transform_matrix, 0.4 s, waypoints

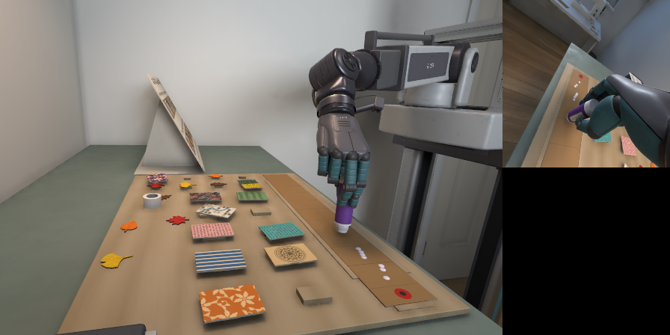R 589 301 937, -1 1 -100, 38 93 0, 19, tips 15 27 122, 23 63 122, 6 60 122, -8 28 64, -17 31 57. Base. Camera 909 665 1100, -36 -90 -26, -93 36 5
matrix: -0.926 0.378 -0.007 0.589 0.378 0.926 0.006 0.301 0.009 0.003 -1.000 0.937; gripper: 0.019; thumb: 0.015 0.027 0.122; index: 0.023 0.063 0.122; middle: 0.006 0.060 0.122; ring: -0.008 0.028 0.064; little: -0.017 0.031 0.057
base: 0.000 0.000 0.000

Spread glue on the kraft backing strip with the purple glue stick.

matrix: -0.926 0.378 -0.008 0.598 0.378 0.926 0.002 0.323 0.008 -0.001 -1.000 0.933; gripper: 0.004; thumb: 0.017 0.043 0.117; index: 0.022 0.054 0.120; middle: 0.006 0.053 0.119; ring: -0.008 0.029 0.063; little: -0.016 0.031 0.058
